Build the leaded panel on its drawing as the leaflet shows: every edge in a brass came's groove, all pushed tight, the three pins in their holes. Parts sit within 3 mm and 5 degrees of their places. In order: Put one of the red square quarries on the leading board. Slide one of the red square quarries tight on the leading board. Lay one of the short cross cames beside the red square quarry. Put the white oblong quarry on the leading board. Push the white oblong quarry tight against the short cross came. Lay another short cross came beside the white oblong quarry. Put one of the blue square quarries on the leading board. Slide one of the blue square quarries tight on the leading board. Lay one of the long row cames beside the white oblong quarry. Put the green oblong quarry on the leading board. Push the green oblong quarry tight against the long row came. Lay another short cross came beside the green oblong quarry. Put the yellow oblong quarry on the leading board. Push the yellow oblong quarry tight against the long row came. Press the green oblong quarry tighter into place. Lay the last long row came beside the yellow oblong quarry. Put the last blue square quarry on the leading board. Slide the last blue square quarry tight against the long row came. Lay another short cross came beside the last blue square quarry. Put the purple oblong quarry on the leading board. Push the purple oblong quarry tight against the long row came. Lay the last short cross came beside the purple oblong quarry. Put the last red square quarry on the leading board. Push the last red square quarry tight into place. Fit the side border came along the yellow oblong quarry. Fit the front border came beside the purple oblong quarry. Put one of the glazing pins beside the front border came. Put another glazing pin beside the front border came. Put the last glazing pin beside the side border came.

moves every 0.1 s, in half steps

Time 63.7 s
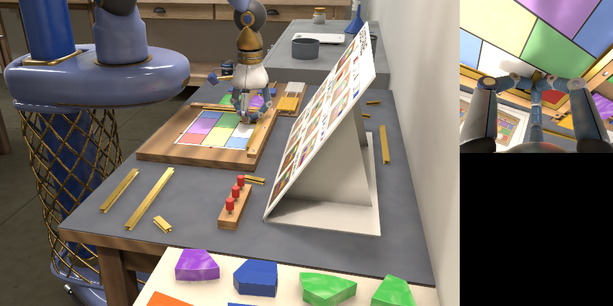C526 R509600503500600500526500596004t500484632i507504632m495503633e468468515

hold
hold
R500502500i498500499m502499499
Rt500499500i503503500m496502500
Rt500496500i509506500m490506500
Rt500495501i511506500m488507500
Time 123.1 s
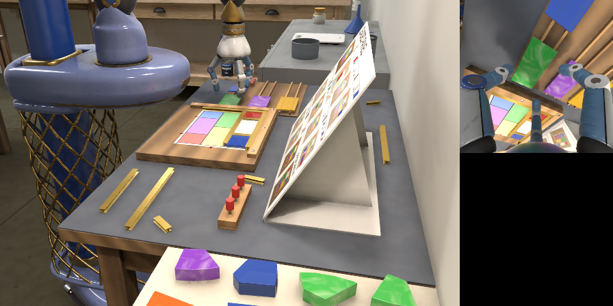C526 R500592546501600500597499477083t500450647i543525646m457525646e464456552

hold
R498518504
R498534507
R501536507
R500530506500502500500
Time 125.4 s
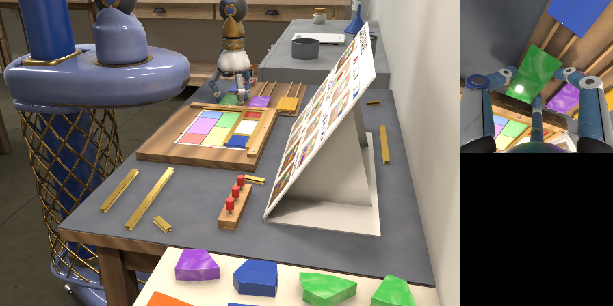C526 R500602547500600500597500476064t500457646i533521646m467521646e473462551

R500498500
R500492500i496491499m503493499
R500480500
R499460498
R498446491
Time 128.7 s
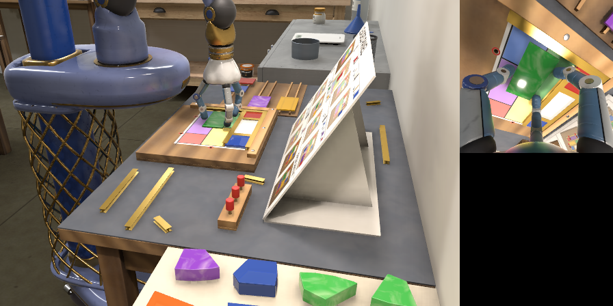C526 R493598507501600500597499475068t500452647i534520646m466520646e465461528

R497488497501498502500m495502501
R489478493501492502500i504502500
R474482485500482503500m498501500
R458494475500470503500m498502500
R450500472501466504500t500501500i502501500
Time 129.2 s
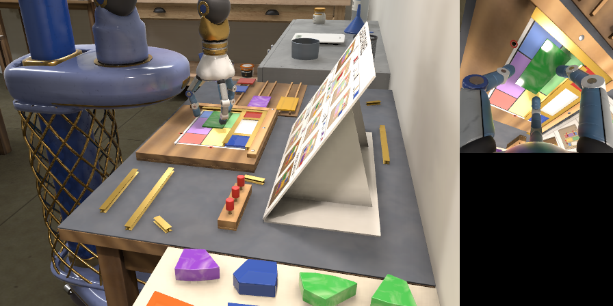C526 R487594504499600500599501488075t500452647i539522647m462522647e460459526

R450500472501464504500m498501500
R454502476500466503500
R461506478500472503500
R476512487500484503500
R493518495
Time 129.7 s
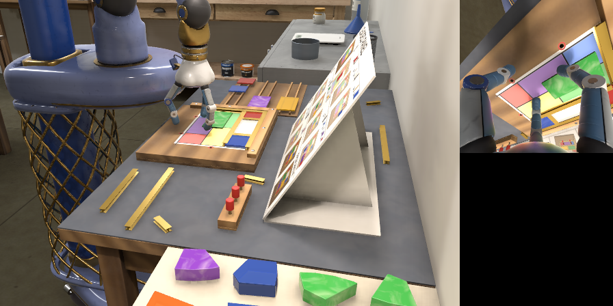C526 R476596498496600500599503516077t500453647i540523647m460523647e456459521

R515512496
R528504492498500501500m499501500e524508506
R532502491
R530502493
R526502494i500502500m497503500
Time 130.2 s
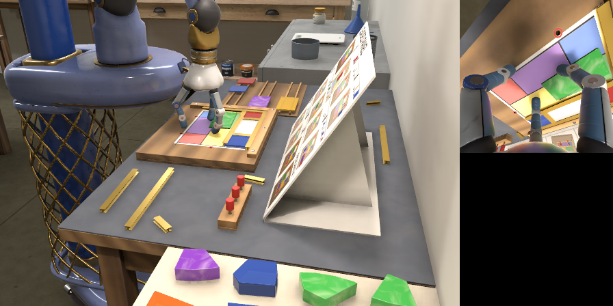C526 R482597496496600499599504516075t500453647i541522647m461522646e460461520

R522502495
Rm497504501
R506502500i500502500
Ri500502500
R501502502
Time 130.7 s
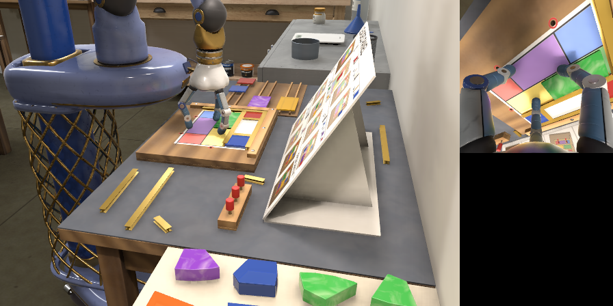C526 R485597495496600499599504516077t500453647i540523647m459523647e462462520

R493502511i501502500m498503500
R487502519
R484502524i501500500m500502500
R485502526i500499500m502500500
R493502522m503499500
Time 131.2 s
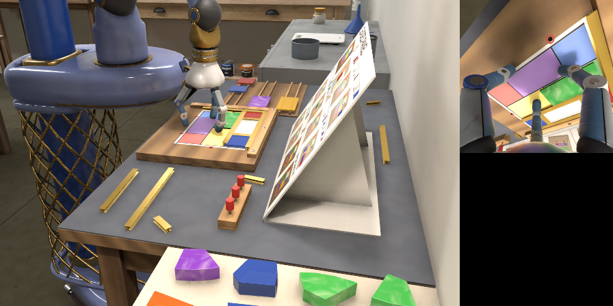C526 R482597500496600499599504516081t500453647i541524647m456526647e460460523

R501502520
R506502519m504498500
R506502519m504498500
R506502519m504498500
R504502517
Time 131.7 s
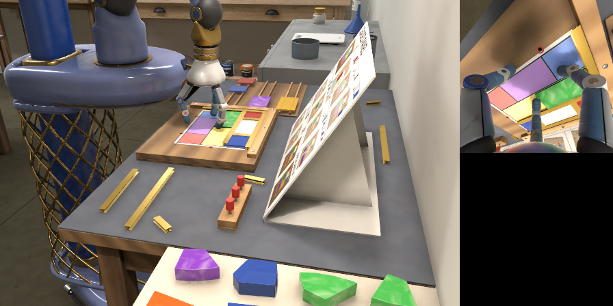C526 R483597505496600499599504516078t500453647i540523646m458524646e461459525

R502502512
Rm503499501
Ri502501501
R498502501
R498502494i502501500m503500500
R495502488m503500500
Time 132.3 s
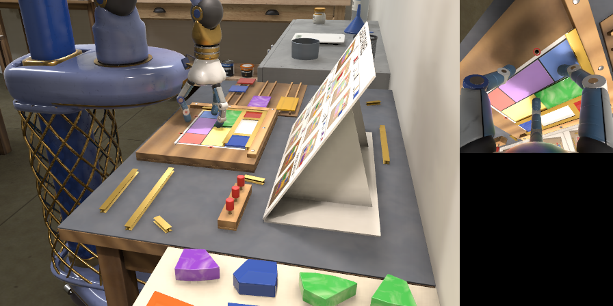C526 R483597505496600499599504516078t500453647i542524647m460524647e461459526

R497502490
Ri499499500
R500502500m498499500
hold
R499502498i498499500m497499500
R499502490m496499501
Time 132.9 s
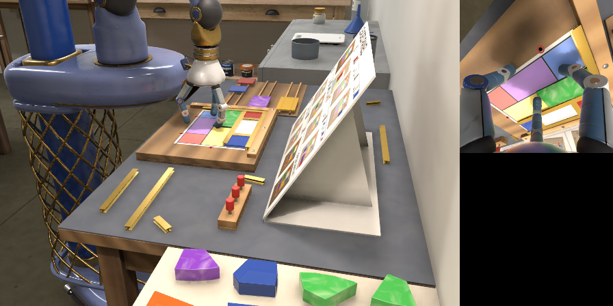C526 R482597504496600499599504516077t500453647i542524647m462524646e461460525

R502502480
R502502477i498499500m496499501
R502504477m495500501
R505504485
R513504491m494501501
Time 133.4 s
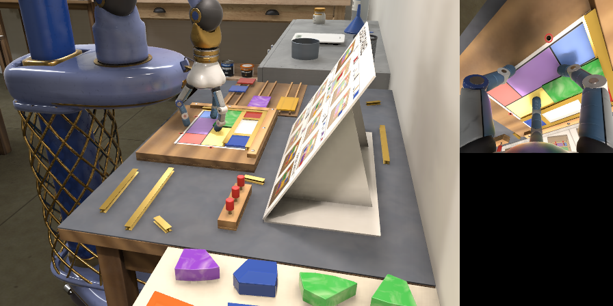C526 R483597499496600499599504516075t500453647i541523647m462522646e461460522

R516504494m493502500
R515504496i500501500
R510502497m493505500
hold
Rm496504501
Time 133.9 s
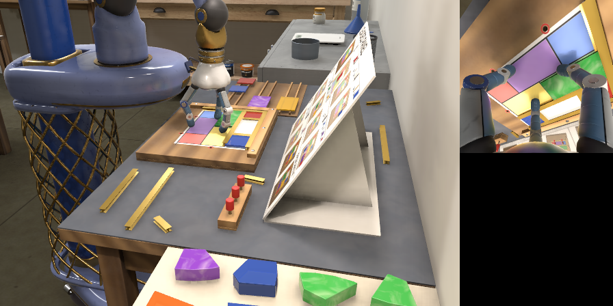C526 R486597498496600499599504516079t500453647i541522646m457523646e462461522

R501502502m498504501
R495502510i500503500
R487504519m500503501
R482504526i500501501
R482502526i500499500m506500500
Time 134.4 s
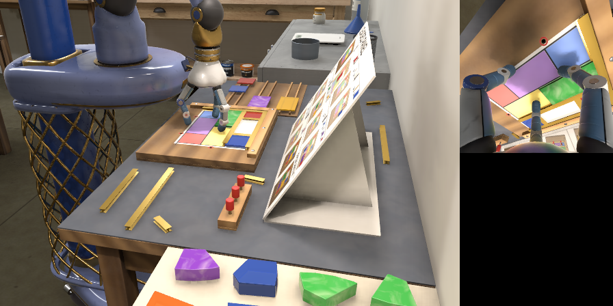C526 R483597502497600498599504516082t500453647i539525647m453527647e461460524

R491502521m508498500
R500504518i502499500m507497500
R503502516i502499500m507497500
R503502516
Ri502500500m506498500
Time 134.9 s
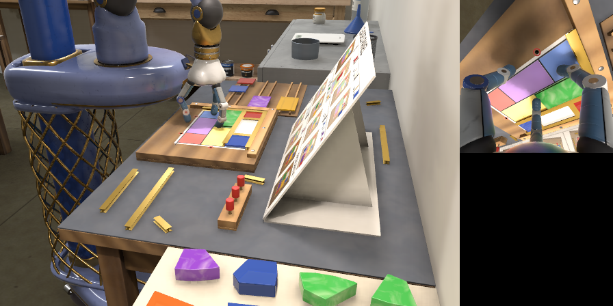C526 R483597506496600499599504516078t500453647i540523646m458524647e461459526

Rm505498500
hold
Ri501501501
R498502494
R496502485
hold
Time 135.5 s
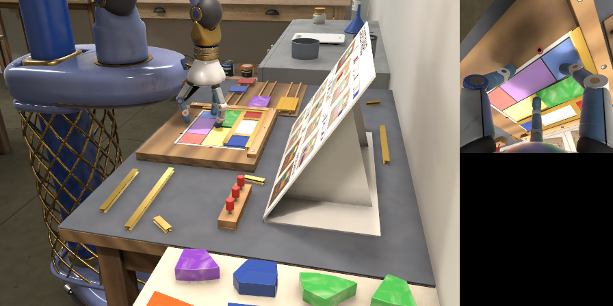C526 R482597504496600500599504516078t500453647i544525647m463523646e461459525

R499504496
Ri496499500m500499501
Rm499500501
R499500498i495499500m498500501
R499484498
R499466496m496500500
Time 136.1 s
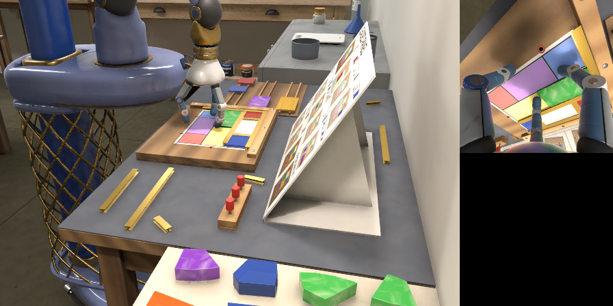C526 R482596504496600499599504516076t500453647i540524647m462523647e460459525

R500456497i500500499
R502460499
R500478500i501500500
R500494500
hold
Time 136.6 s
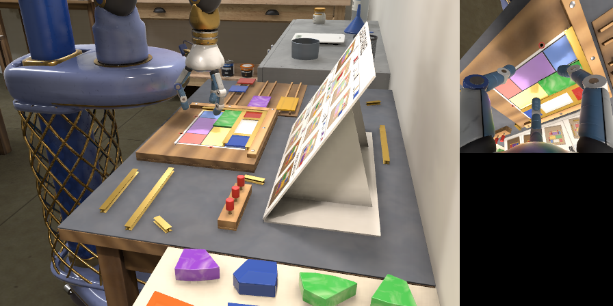C526 R482588503496600499599504516077t500453647i540524647m460523647e454455529

hold
B501501500
B507504500
B516509500
B523513500
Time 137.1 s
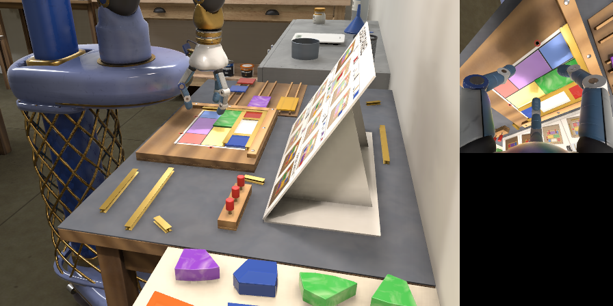C526 R486588504496600499599504516077t500453647i541524647m459523647e458455530

R503500500 B524513500
B518509500
B508504500
hold
hold
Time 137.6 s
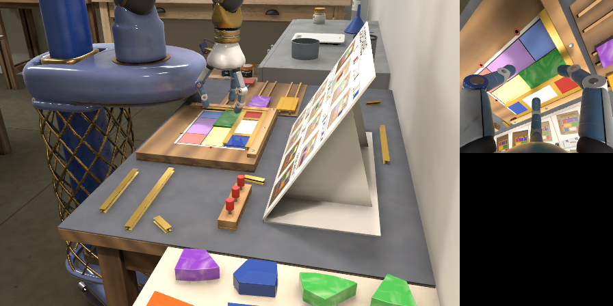C526 R494588506496600499599504516077t500453647i541524647m459523647e466455532

hold
hold
hold
R503500500t500501500m501500500
R518500506500492500500t500506495i495497496m506497495
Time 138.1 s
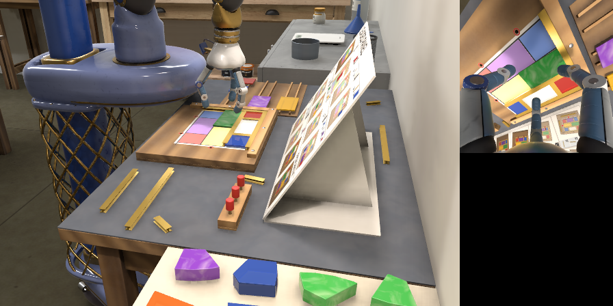C526 R495588506496600499599504516077t500453647i541524647m460523647e466455532

R536500514500484500500t500510492i490494490m510494489
R563500525499472498500t500512488i490494488m511494487
R585502533499462498500t500512490i490494490m510494491
R598502538499456498500t500509494i490494495m509495496
R603502538499454498500i492495498m507496499
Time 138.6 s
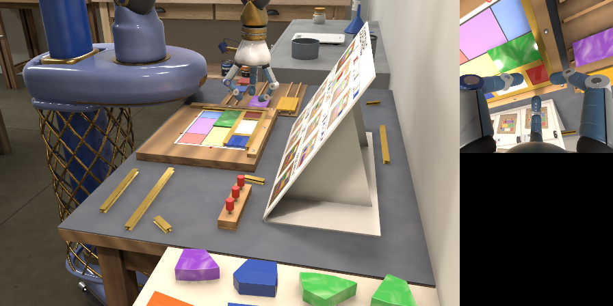C526 R514588513496600497590504544043t500470633i526515634m475514634e475458534

R605502540500454497500i497498499m504498499
R606502541500454497500t500503499i497499499m502499499
R606500541499454496500t500495502i498499499m502499499
R605500540499454496500t500499500i496498499m504498499
R605502540500452497500t500502499i499499499m501499499
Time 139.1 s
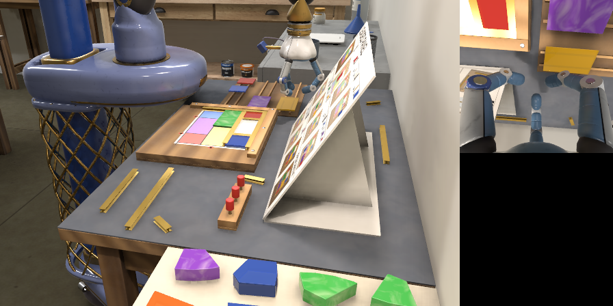C526 R543589524499600496562504578034t500470634i520512632m480512632e488467536

R605502540502452496500t500506498i499499499m501499499
R605502540500454494500m501499500
R605502540500454494500t500501500i500500501m500500501
R607502540502454496500t500501500i501501501m499501501
R606502538500454497500
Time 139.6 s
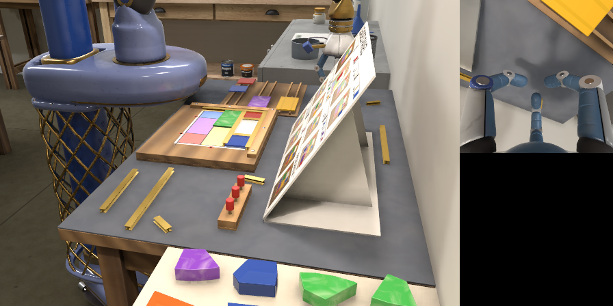C526 R573589536503600497522502598029t500476632i519511632m481511632e503482536

R606502538500454494500t500501500
R605504540500454494500
R596512536502458496500
R583520529502464496500
R550530515500478497500
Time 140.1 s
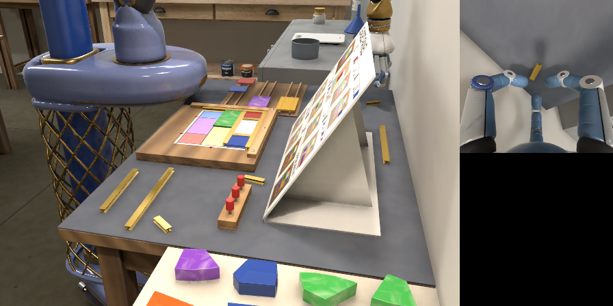C526 R599591546505600500481501598030t500477632i520512632m480511633e517511543

R520538504
R506524498
R503508497
hold
hold
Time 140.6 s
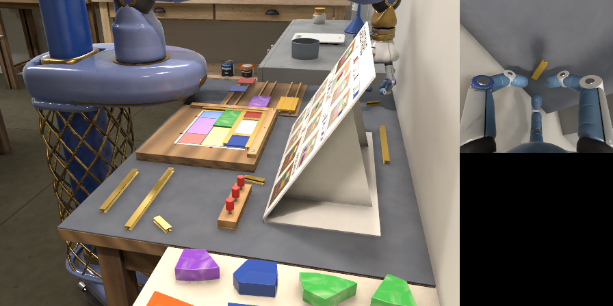C526 R602597546506600500478502598030t500477632i520512632m480511633e518519545

R490520501500500503500
R480538501501498504500
R486538502
R493528501
R497516500498500501500
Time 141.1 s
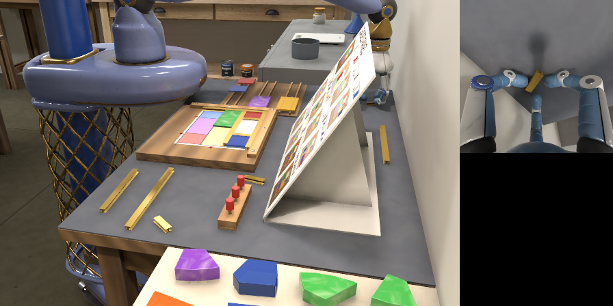C526 R599604547504600500477501597030t500477632i520512632m480511633e518520544

hold
R500498500500500500500
hold
hold
hold
Rt500505500i496497500m504498500
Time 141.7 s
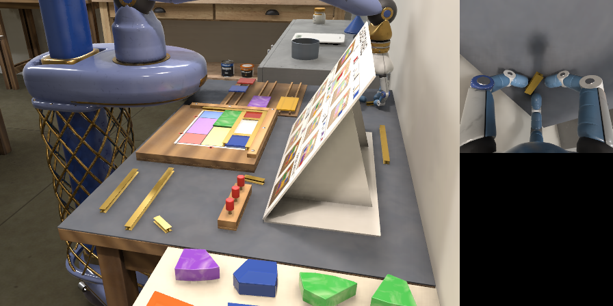C526 R599605547503600500477501597030t500477632i520512632m480511633e519520544

hold
Rm504497500
Rt500503500i496498500m504497500
Rt500503500i496498500m504497500
Rt500503500i496498500m505498500
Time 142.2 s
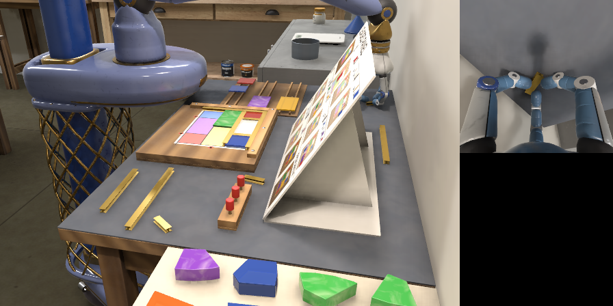C526 R599605547503600500477501597016t500483632i514508632m486508633e519520544

Rt500504500i496498500m505498500
Rt500499500i496497500m505497500
Rt500498500i496497500m504497500
R500502500i496497500m504496500
Ri496497500m505496500
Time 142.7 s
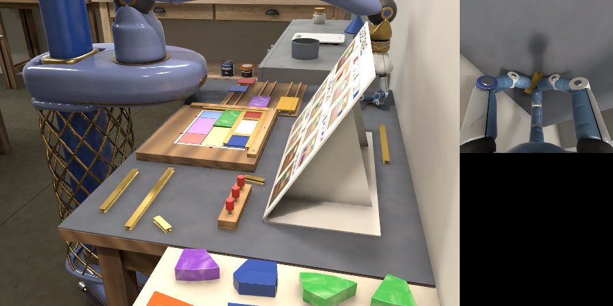C526 R599605547503600500477501597009t500482633i509505633m492505633e519520544

Ri496497500
Ri495497500
Rt500503499i498498498m502498497
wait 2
R500494500
R500480500
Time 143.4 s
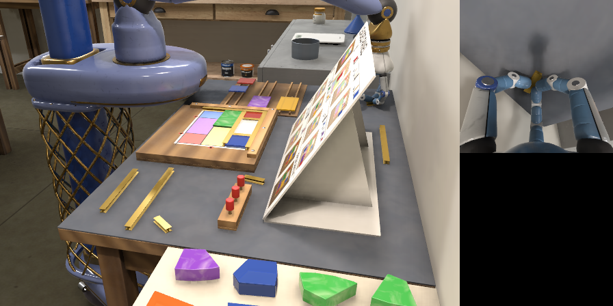C526 R599604547503600500477501597005t500483633i507504632m494504633e519520544

R500456500t500502499i498499499m503498498
R495440497
R469440485500504500500
R437450469501508502500
R410468456501512502500t500502499
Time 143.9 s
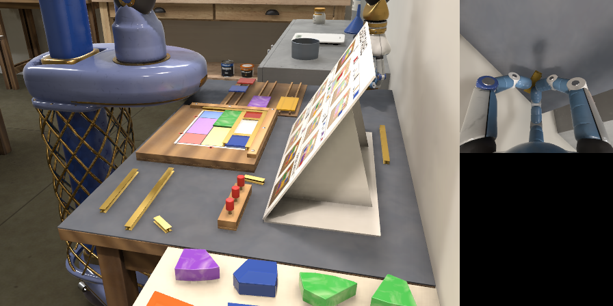C526 R592591543504600500480501598005t500483633i507503632m494503633e513501539

R395488450501514502500
R389498447500516503500
R389500447501516504500t500502499
R389500447501514504500
R389500447501514504500
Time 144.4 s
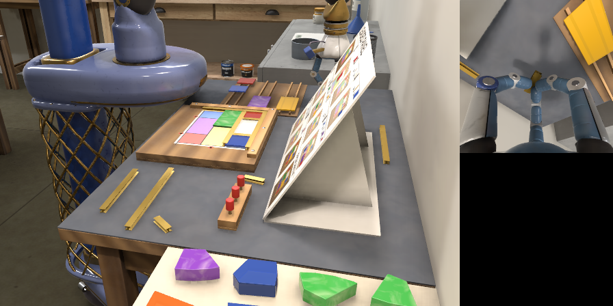C526 R563589529503600499494501600004t500483632i507503632m494503633e496477529

R389498447501514504500
R391498446500514503500
R392500447500514503500
R391500448503516503500
R392500447503514503500
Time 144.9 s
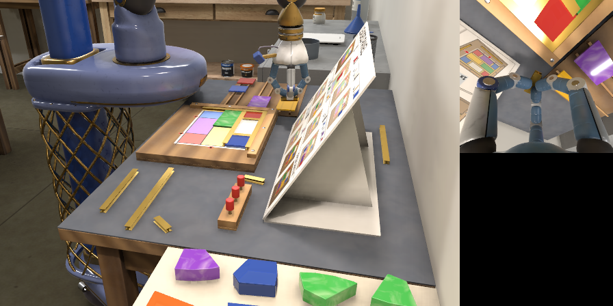C526 R532589515502600500508500600004t500484632i507503632m494503633e479465524

R392500447500514503500
R392500447500514503500
R392500447500514503500
R394500449500514503500
R403500454501514502500
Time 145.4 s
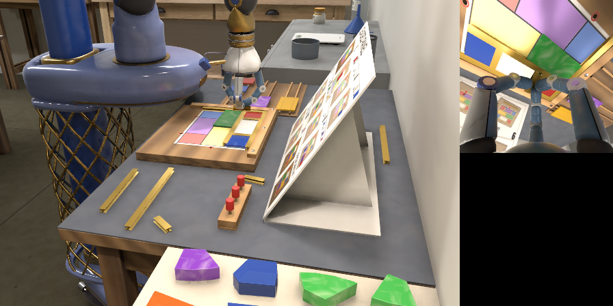C526 R502590500501600500521500598004t500484632i507503632m494503633e463458520

R434512469501510502500
R469524485
R490518495
hold
hold
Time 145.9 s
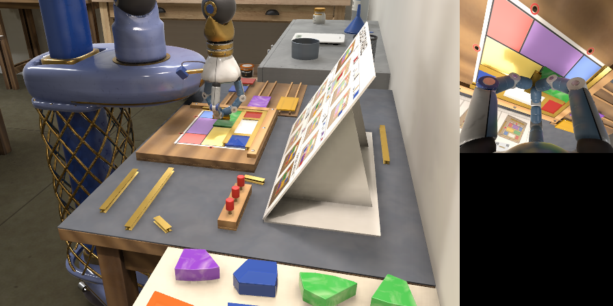C526 R493593496501600500525500597004t500484632i507503632m494503633e460459517

hold
hold
hold
R500518494500508500500
R502534490500514500500
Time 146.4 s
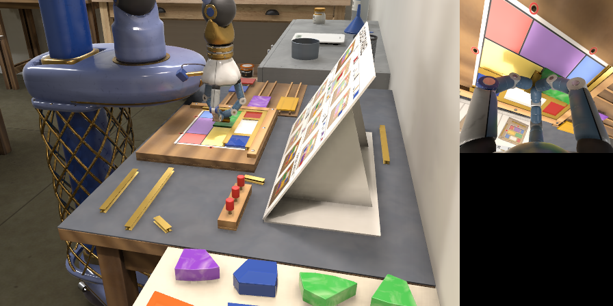C526 R493596495500600500529500596004t500484632i507503632m494503633e461460516

R502532493
R502522499
R500512500498502501500
hold
R500500500500500500500
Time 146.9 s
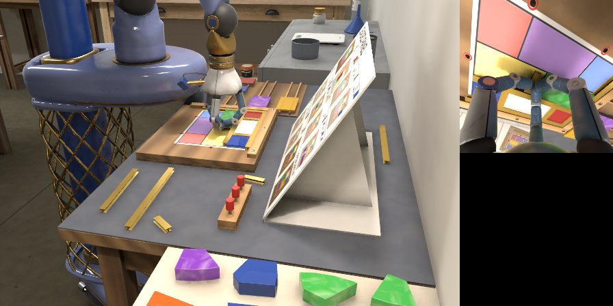C526 R493600495500600500532500595004t500484632i507503632m494503633e465463513

hold
hold
hold
Rt500500499i501501499m500501499
Rt500497500i507505500m493505500
Rt500495501i511507501m489507501
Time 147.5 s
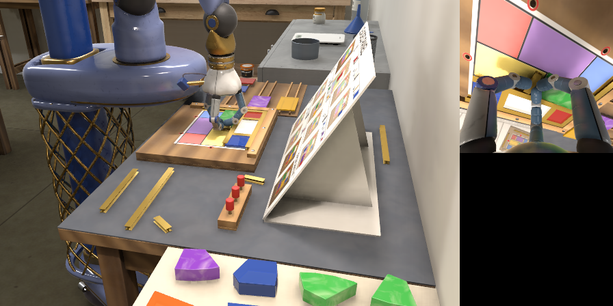C526 R493600495500600500532500595010t500482632i510506632m491505632e465463513

Ri510506501m489506501
hold
Rt500499500m496502500
hold
Rm497502501
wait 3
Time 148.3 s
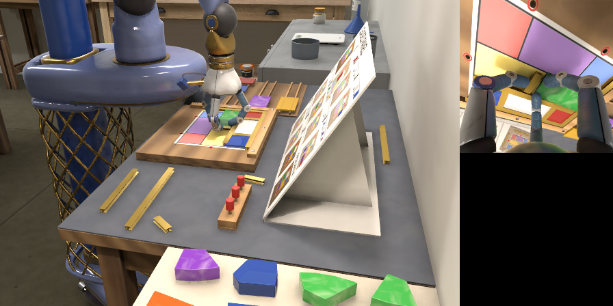C526 R493600495500600500532500595026t500479633i518510633m482511632e465463513

R500500500503498500500
R500500500515496496500
R500500497529494491500
R499498496535492489500
R500496497533492490500
